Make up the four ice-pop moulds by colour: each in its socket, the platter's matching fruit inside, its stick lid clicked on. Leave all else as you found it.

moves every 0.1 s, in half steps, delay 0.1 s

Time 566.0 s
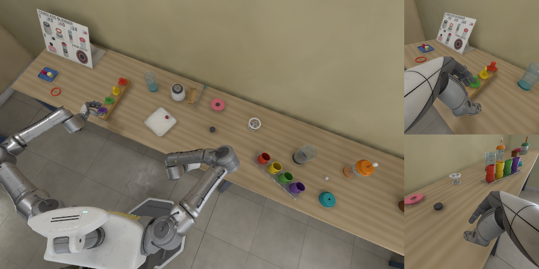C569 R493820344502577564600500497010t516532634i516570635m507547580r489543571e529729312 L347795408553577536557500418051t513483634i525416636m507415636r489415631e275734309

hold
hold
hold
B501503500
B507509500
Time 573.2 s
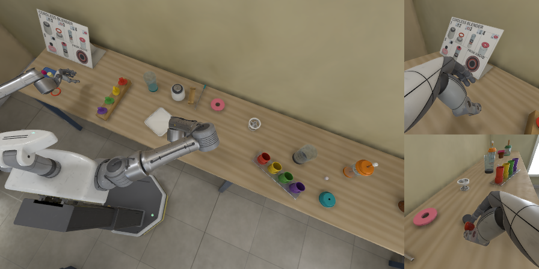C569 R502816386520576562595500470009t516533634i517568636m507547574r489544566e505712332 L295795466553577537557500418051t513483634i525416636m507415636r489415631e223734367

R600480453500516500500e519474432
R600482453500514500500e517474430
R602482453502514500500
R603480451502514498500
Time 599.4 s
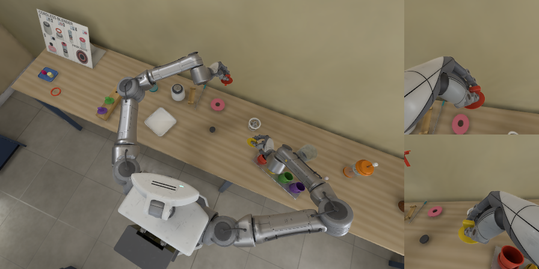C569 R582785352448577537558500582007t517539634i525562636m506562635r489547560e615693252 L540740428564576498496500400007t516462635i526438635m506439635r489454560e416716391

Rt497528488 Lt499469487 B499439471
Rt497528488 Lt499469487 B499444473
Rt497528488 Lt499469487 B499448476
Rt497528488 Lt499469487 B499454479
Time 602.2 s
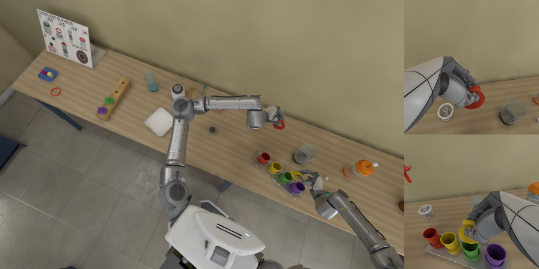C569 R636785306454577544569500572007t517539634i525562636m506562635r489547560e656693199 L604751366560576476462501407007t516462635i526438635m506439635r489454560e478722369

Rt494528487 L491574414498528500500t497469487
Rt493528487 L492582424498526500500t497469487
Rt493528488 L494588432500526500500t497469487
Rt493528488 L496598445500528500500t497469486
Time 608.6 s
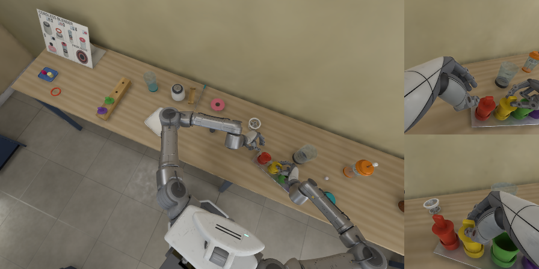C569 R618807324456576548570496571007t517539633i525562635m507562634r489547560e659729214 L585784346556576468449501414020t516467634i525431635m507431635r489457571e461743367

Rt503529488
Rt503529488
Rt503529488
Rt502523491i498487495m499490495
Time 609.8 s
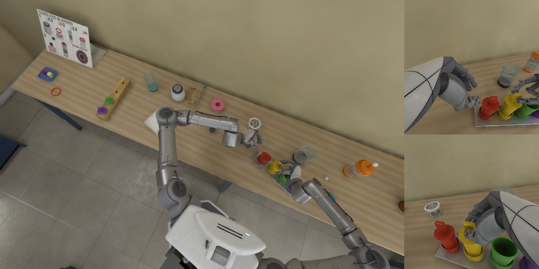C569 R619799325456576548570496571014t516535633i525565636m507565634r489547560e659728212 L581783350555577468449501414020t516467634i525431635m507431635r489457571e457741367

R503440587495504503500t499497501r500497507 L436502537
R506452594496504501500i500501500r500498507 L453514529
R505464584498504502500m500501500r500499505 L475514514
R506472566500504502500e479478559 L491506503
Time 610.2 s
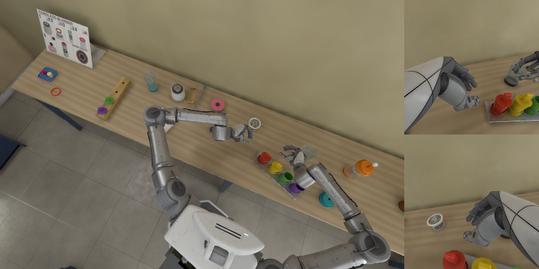C569 R620787343456577547572499569022t515531634i525570636m507569635r489544569e657718226 L569784357556576468449500414020t516467634i525431635m507431635r489457571e443736364

R505482535e486486536 L499500496500500502500
Rr500500501 L499498494
hold
hold
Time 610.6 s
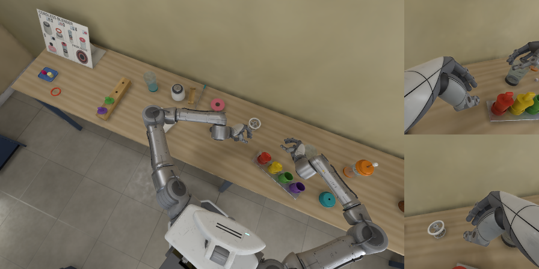C569 R621784350456577547573500568023t515531634i525570636m507570635r489544571e654714234 L568785357555577467449500414020t516467634i525431635m507431635r489457571e442735364

hold
hold
hold
R501500496 L502498498
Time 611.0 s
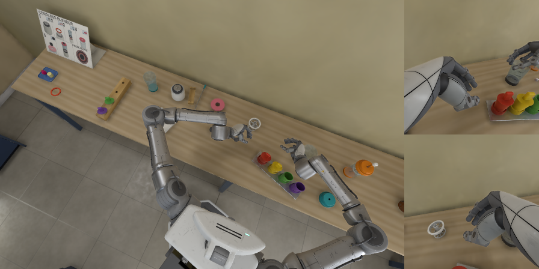C569 R621785350456576547573500568023t515531634i525570636m507570635r489544571e654715233 L568785357555577467449500414020t516467634i525431635m507431635r489457571e442735364

hold
hold
hold
B500501501
R498498498 B501506504
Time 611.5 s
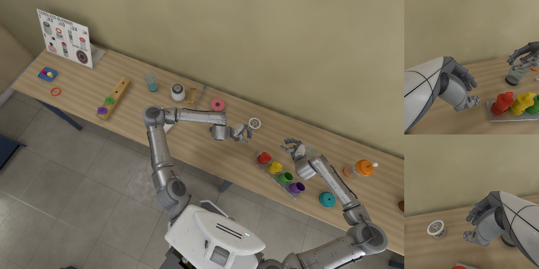C569 R622785350456576547573500568023t515531634i525570636m507570635r489544571e654715233 L569785357555577467449500414020t516467634i525431635m507431635r489457571e442735364

B502513510
B502521516
B503528522
B504535527
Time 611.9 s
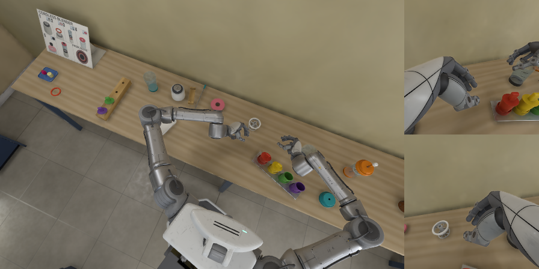C569 R613785358454576546571500570023t515531634i525570636m507570635r489544571e647715246 L560785363556577469452500412020t516467634i525431635m507431635r489457571e430735367

B504541533
B504547538
B505552542
B505558546
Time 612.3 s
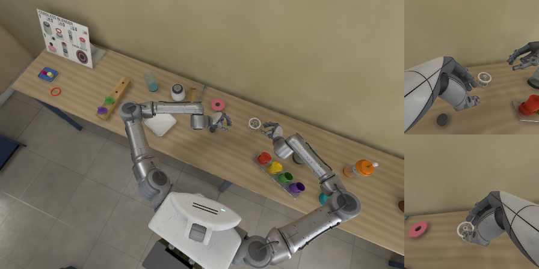C569 R589785378451576542565500576023t515531634i525570636m507570635r489544571e635715266 L536785379558577474460500408020t516467634i525431635m507431635r489457571e409735370

B505562549
B505566552
B506569554
B506572556
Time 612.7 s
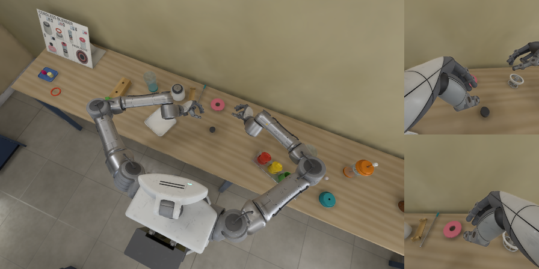C569 R547785405445576534553500585023t515531634i525570636m507570635r489544571e608715301 L494785399562577483473500404020t516467634i525431635m507431635r489457571e370735372

L499498496 B505573558
B505573558
B505573557
B506572557
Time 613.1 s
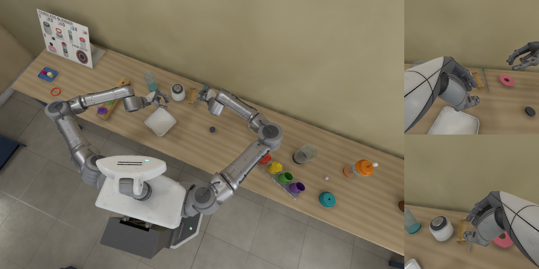C569 R492785430441576525539500592023t515531634i525570636m507570635r489544571e570715337 L441785414564577493489500401020t516467634i525431635m507431635r489457571e323735368

B505570556
B505568554
B505565551
B506561548
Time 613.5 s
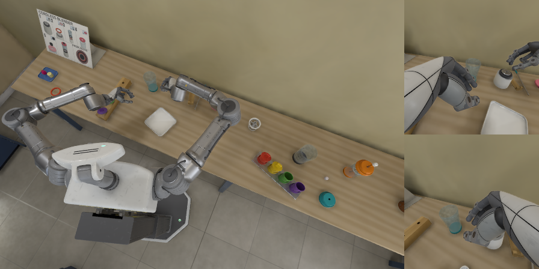C569 R428785446437576514521500598023t515531634i525570636m507570635r489544571e517715371 L381785421564577505508500400020t516467634i525431635m507431635r489457571e269735352

B505555544
B504550540
B504545536
B504539531
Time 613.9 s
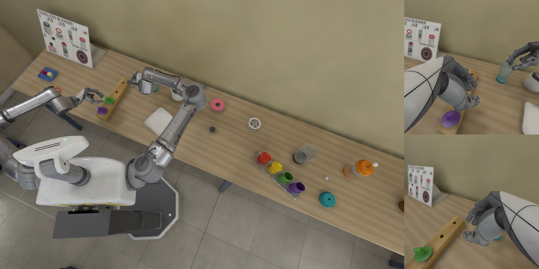C569 R388785450436577506510500600023t515531634i525570636m507570635r489544571e490715383 L344785420563577512519500402020t516467634i525431635m507431635r489457571e245735341

B504532525
B503525520
B502518514
B501510508
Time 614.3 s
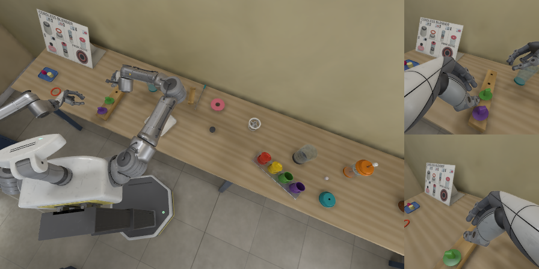C569 R360785450436577502502500600023t515531634i525570636m507570635r489544571e467715392 L318785416562577517526500404020t516467634i525431635m507431635r489457571e226735330

hold
R507498497500500500500
hold
hold
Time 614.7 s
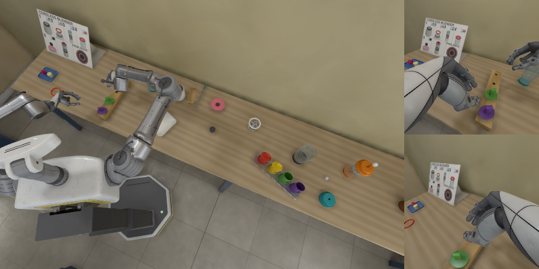C569 R356785449436577501501500600023t515531634i525570636m507570635r489544571e463715393 L314785416562577518528500404020t516467634i525431635m507431635r489457571e223735328

hold
hold
hold
hold
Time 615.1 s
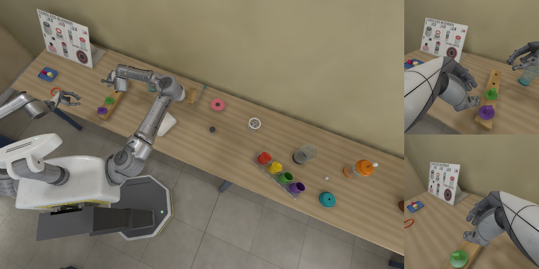C569 R355785449436577501501500600023t515531634i525570636m507570635r489544571e463714393 L314785416562577518528500404020t516467634i525431635m507431635r489457571e222735328

R502518486500492500500t500501500i500498500m500499500
R500540474500484500500t500503499i500497499
R498562471500478500500t501508498i500496499m500496499r500500497
R498572475500474500500t500501500i501500500m500499500r500499500
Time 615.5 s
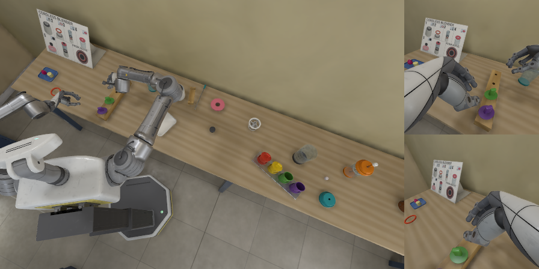C569 R355789447436577497495500600021t516532634i525569635m507569635r489544571e463716393 L314785416562577518528500404020t516467634i525431635m507431635r489457571e222735328

R500570484500476500500i500501500r500500501
R501554492500480500500t499496501
R503528496
R501506496
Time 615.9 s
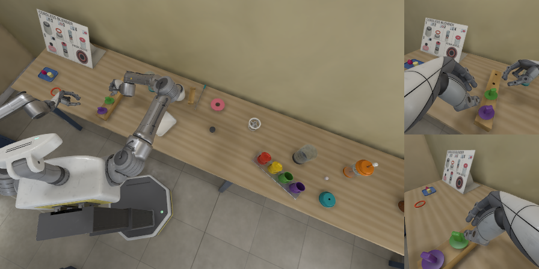C569 R355803443438577486478500598018t516534634i525568635m507568635r489543571e458718395 L314785416562577518528500404020t516467634i525431635m507431635r489457571e223735328

hold
hold
hold
R501500496
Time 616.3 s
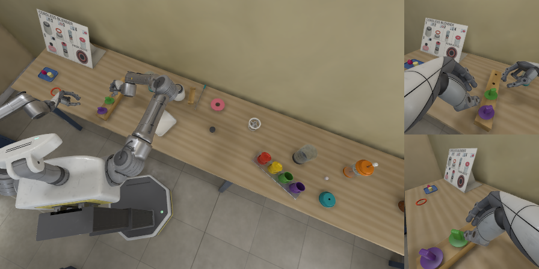C569 R355804443438577485477500597019t516532634i525568635m507568635r489544572e457718395 L314785416562577518528500404020t516467634i525431635m507431635r489457571e222735328

hold
R499500494
hold
R501498494
hold
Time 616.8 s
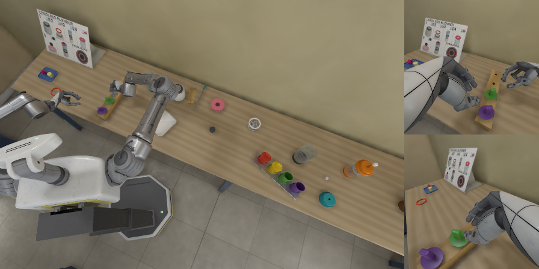C569 R355804443438577485477500597019t516532634i525568635m507568635r489544572e457718395 L314785416562577518528500404020t516467634i525431635m507431635r489457571e223735328

hold
R483520491
R465544489502498498500
R456558485
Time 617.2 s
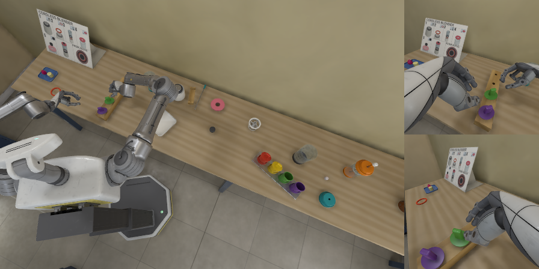C569 R352807442438577485477500597020t516532634i525568635m507568635r489544572e457720395 L314785416562577518528500404020t516467634i525431635m507431635r489457571e222735328

R455554487
R465542489
R479528491
R491512493
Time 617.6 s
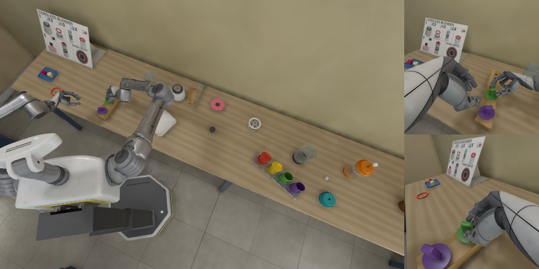C569 R344817441439578485476500597020t516532634i525568635m507568635r489544572e451734396 L314785416562577518528500404020t516467634i525431635m507431635r489457571e223735328

R499504496
hold
hold
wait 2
R503496496
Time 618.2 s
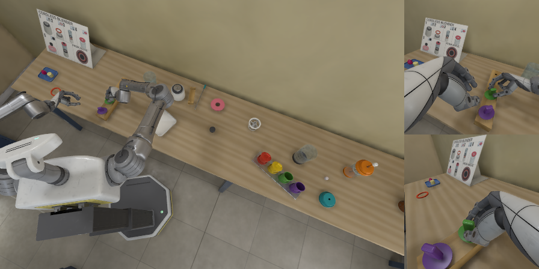C569 R343819441439578486476500597020t516532634i525568635m507568635r489544572e450737396 L314785416562577518528500404020t516467634i525431635m507431635r489457571e223735328

hold
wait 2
Rt500503500i500498500m500497500
Rt501505500i500497500m500495500
Ri500497500
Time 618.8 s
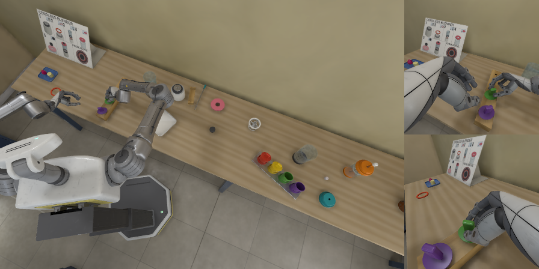C569 R343818441439578486476500597017t516534634i525567635m507567635r489544572e450737396 L314785416562577518528500404020t516467634i525431635m507431635r489457571e223735328

Rt501504500i500496500m500495500
Rt501504500m500495500
Rt500499500i500496500m500500499
Rt500505499i500499500m500497499
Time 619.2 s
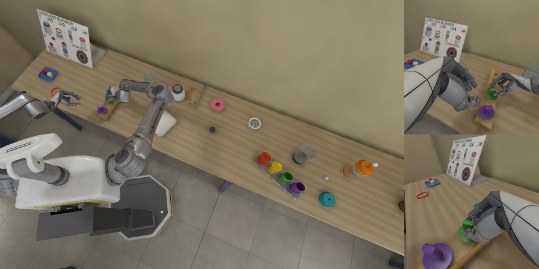C569 R343818441439578486476499597010t516537635i525564635m507562636r489544572e450737396 L314785416562577518528500404020t516467634i525431635m507431635r489457571e222735328

Rt502517494i499494498m499492496r500500497
Rt503528489i498489496m499487494
Rt503531486i498487494m499485492r500500497
R503482496t503529487i497486494m499484492r500500497
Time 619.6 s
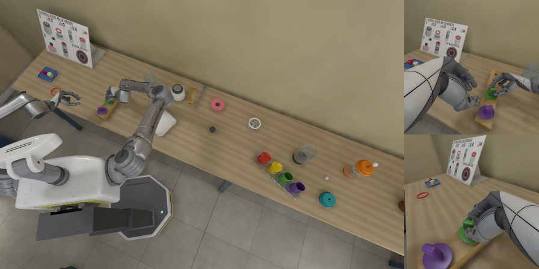C569 R343818441439578486476499597007t517539634i525563635m506562635r489544569e450737396 L314785416562577518528500404020t516467634i525431635m507431635r489457571e223735328

R503456496t503529487r500500497e495460507
R504430499500504500500t503528487r500500497e503444507 L510508500
R512414502500508500500t503528488r500500497 L524526504
R529418511500512500500t503528488r500501497 L532548505500502502500
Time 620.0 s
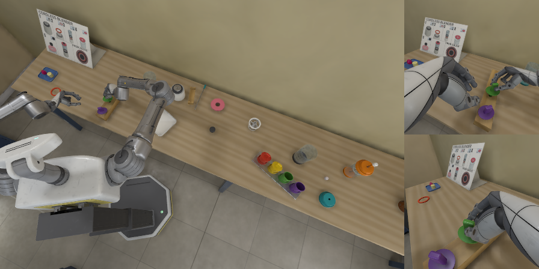C569 R343808441438578487478499598007t517539634i524563635m506562635r489544566e452731397 L315786416562577518528500404020t516467634i525431635m507431635r489457571e223736328

R549432526500516502500t503528488r500501497 L533566507
R558456531498518500500t502529488m500485493r500501497 L525570506499502504500
R554468531498516500500t502529488r500501498 L516564502500502502500
R537480520500512500500t502528487 L506544499500502502500
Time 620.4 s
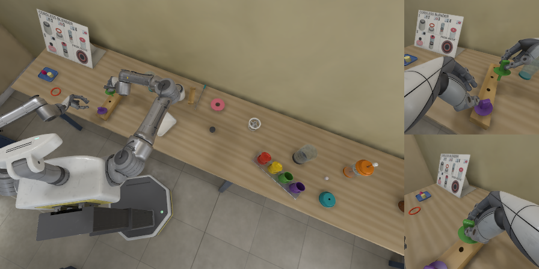C569 R353796447437577494490500600007t517539634i524563635m506562635r489545562e460723394 L321800417561578516526500403020t516467634i525431635m507431635r489457571e227745333

R519492507t502528487r500502499
R504498499t502528487m499485492 L501500496
Rt502528487
Rt502528488
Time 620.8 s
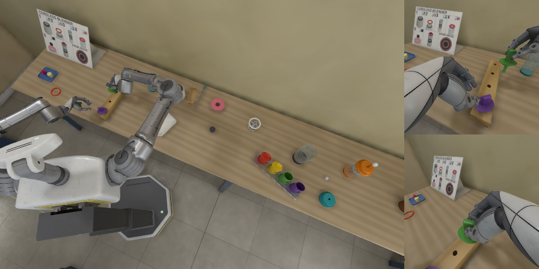C569 R357794449437577496494500600007t517539634i524563635m506562635r489547560e463721393 L321804417560578515525499403020t516467634i525431635m507431635r489457571e228749333

Rt502528488
Rt501528488
Rt501528487
Rt501528488
Rt501528488
Rt501528488
Rt501528488
Rt501528488 L504500499
Rt501528488 L517520505
Rt501528488 L531542509502500500500
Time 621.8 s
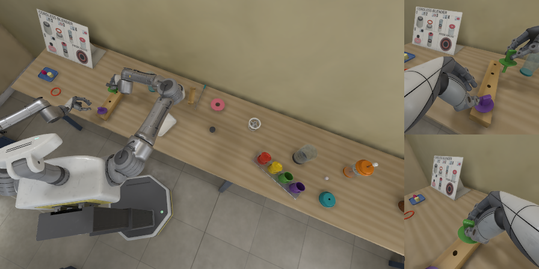C569 R357794449437577496494500600007t517539634i524563635m506561635r489547560e463721393 L322804418560578516525500403020t516467634i525431635m507431635r489457571e228749333

Rt500528488 L541554510
Rt500528488 L543554511
Rt500528488 L535544508
Rt500528488 L526530504
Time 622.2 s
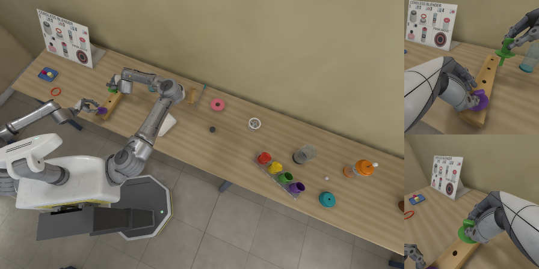C569 R357794449437577496494500600007t517539634i524563635m506561635r489547560e463721393 L330815420561578516525500403020t516467634i525431635m507431635r489457571e235759337

Rt500528488 L514514500
Rt500528488
Rt500528488
Rt500528488
Rt500528488 Lt500499500i501501500m500501500
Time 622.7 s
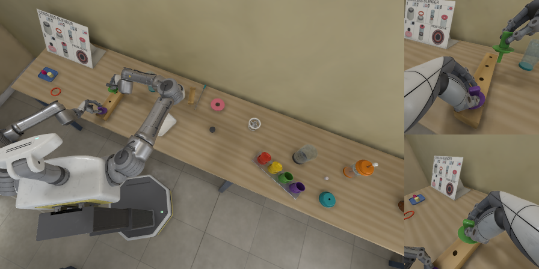C569 R357794449437577496494500600007t517539634i524563635m506561635r489547560e463721393 L332818421560578516525500403020t516467634i525431635m507431635r489457571e238763338

Rt499528488 Lt501495500i501505500m500504500
Rt499528488
Rt499528488 L500498498500500498500t501496500i500505500m500504500
Rt499528488 Lt501496500i499505500m500504500
Rt499528488 Lt500501500i499501500m500504500
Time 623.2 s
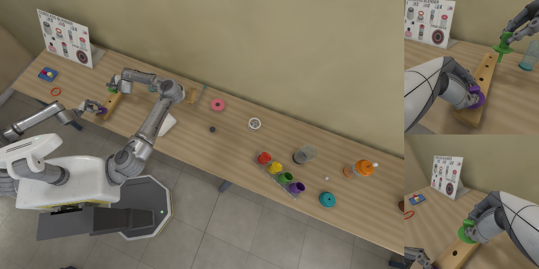C569 R357794449437577496494500600007t517539634i524563635m506561635r489547560e463721393 L332818421561578516525500403011t516463635i526436636m507436635r489457571e238763338

Rt499528488 Lt500495498i499503499m500502499
Rt499528488 Lt502483494i499508497m499506497r500500497
Rt499528488 Lt503471489i498513495m499510495
Rt498528488 Lt503469487i497515494m499513494r500500497
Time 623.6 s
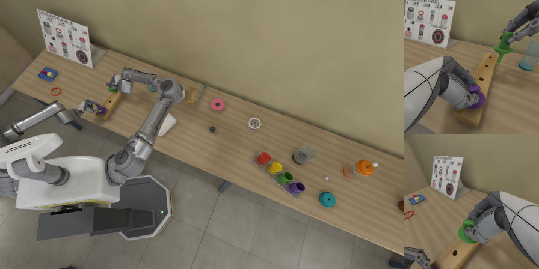C569 R357794449437577496494500600007t517539634i524563635m506561635r489547560e463721393 L332818421561578516525500403008t517462634i526437635m507437635r489457570e238763338

R505496497t498528488 L501492496t503471487m499513493r500500497
R524486502t498528488 L501464496t503471487i497516493m499514493r500500497
R550472506t498528488 L504434501t503472487r500500497
R575460510500502500500t498528488 L520418513t503472487r500500497
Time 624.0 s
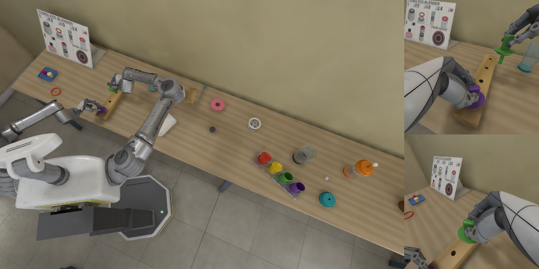C569 R362792450437578496494500600007t517539634i524563635m506561635r489547560e467718391 L332812421561577516526500403007t517460634i526438635m507437635r489457566e236759339

R587452512t498527488e542436474 L540422529t503471488i497516494r500499497
R595450513t498527488e541428470 L561440548t503471488r500499497
R595450515t498527488 L573460564t503471487
R595450517500502500500t498527488 L580474571t503471487r500499498
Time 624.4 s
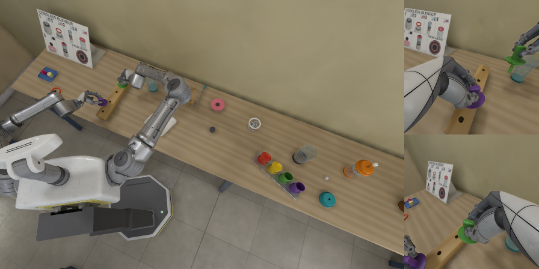C569 R378783452437578497495500600007t517539634i524563635m506561635r489547560e474708386 L341800428561578516525500403007t517461634i527438635m507437635r489456562e241755347

R593450516t497527488 L582478571t503471487
R593452511500502500500t497527488 L582482569t503471487r500499499
R595450511t497527488 L579484567t503471487r500498499
R592448510500500502500t497527488 L566486557t503471487
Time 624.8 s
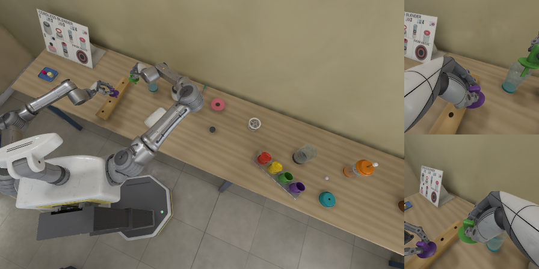C569 R398773456437578498497500600007t517539634i524563635m506561635r489547560e488706375 L359796443561578515525500403007t517461634i527438636m508437635r489455561e258754362

R589448512500502502500t497527488 L550488544502498500500t503471487
R589450514t497527488 L527494524t503471487
R583452513t497527488 Lt503471487
R571458511t497527488e520500475 L496498497t503471487
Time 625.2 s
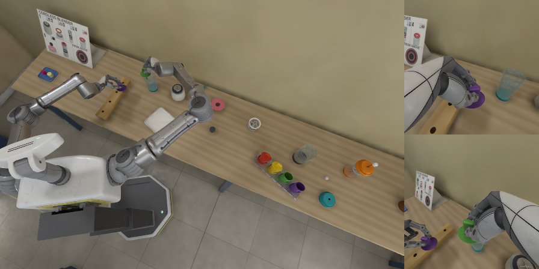C569 R418763459437577499498500600007t517539634i524563635m506561635r489547560e499710364 L369795451560578516525500403007t517461634i527438636m508437635r489453560e271753370

R556466507t497527488e513500484 Lt503471487
R532480503t496527488 Lt503471487
R510492500500502500500t496527488 Lt503471487
Rt496527488 Lt503471487
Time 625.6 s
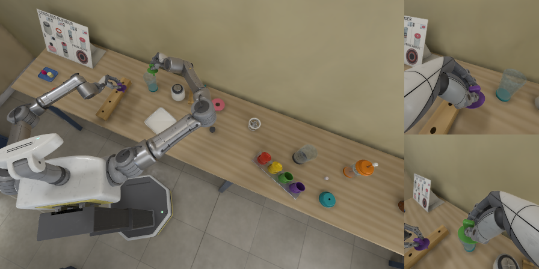C569 R429758460437577499498500600007t517539634i524563635m506561635r489547560e503710359 L368794451561578516526500403007t517461634i527438636m508437635r489453560e271753370

Rt496527488 Lt503471487
Rt496527488 Lt503471487
Rt496527488 Lt503471487
R496498497t496527488 L497498495t503471487
Rt496527488 L495498495t503471487
